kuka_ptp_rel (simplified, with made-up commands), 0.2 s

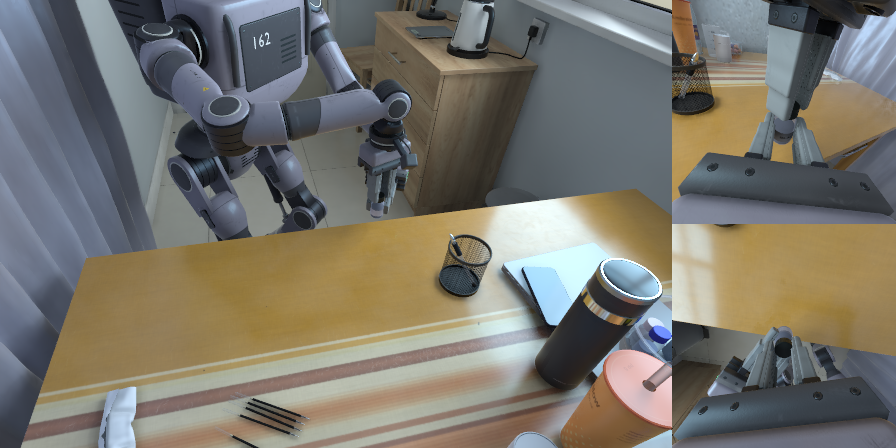R joints 80 22 -76 72 -102 96 72, 537 -145 114, 0 0 -100, -41 -91 0, 24. L joints 38 -2 -42 64 -94 39 -65, 534 -139 76, 28 -94 -22, -96 -28 0, 27. Torso joints 308. Camera 811 -779 624, -39 64 -66, 84 54 3

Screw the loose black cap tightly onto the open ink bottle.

R: PTP_REL {A1 -0.66, A2 -0.08, A3 0.99, A4 0.16, A5 -0.98, A6 0.54, A7 21.19}
R: GRIP(0.0)
L: GRIP(0.0)
